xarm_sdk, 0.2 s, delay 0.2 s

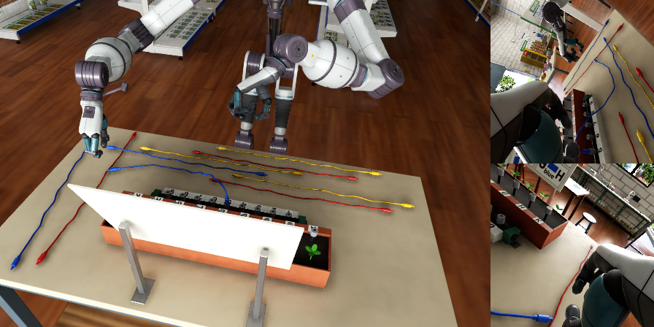R 799 -451 98, 1 -1 -100, 99 15 1, 10, tips 24 37 133, 26 79 135, 9 55 93. L 696 31 238, 52 12 -84, -32 94 -7, 13, tips 24 -35 133, 26 -82 135, 9 -55 93. Base. Camera 1590 176 861, -74 -13 -66, -20 98 4
right.set_servo_cartesian([799.3, -450.6, 98.3, 179.5, 0.4, 98.8])
right.set_gripper_position(68)
right.move_thumb(24.0, 37.0, 133.4)
right.move_index(26.0, 79.3, 135.2)
right.move_middle(8.6, 54.6, 93.0)
left.set_servo_cartesian([695.9, 30.8, 238.5, -175.4, 32.2, -158.6])
left.set_gripper_position(92)
left.move_thumb(24.4, -34.9, 133.5)
left.move_index(25.8, -81.7, 135.2)
left.move_middle(8.6, -54.6, 92.9)
base.move(0.0, 0.0, 0.0)

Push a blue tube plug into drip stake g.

right.set_servo_cartesian([797.5, -475.2, 49.8, 179.5, -0.3, 97.3])
right.set_gripper_position(70)
right.move_thumb(24.3, 36.8, 132.7)
right.move_index(25.9, 79.7, 135.8)
right.move_middle(8.6, 54.7, 92.5)
left.set_servo_cartesian([689.9, 13.9, 245.3, -179.7, 40.0, -164.2])
left.move_thumb(24.3, -34.4, 133.4)
left.move_index(25.7, -81.9, 135.6)
left.move_middle(8.6, -54.6, 92.5)
base.move(-0.1, 0.1, 0.0)
